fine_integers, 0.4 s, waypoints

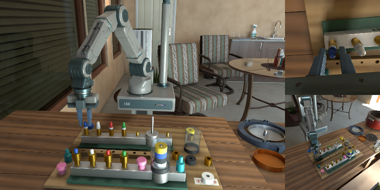R 588 -173 909, 1 0 -100, -4 100 0, 24. Base. Camera 1330 114 1308, -94 -7 -34, -8 100 0
58828,-17349,90875,-646,31299,-55,2389,0,0,0

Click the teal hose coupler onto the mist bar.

59279,-17467,92553,-646,31305,-52,2389,8,0,-4
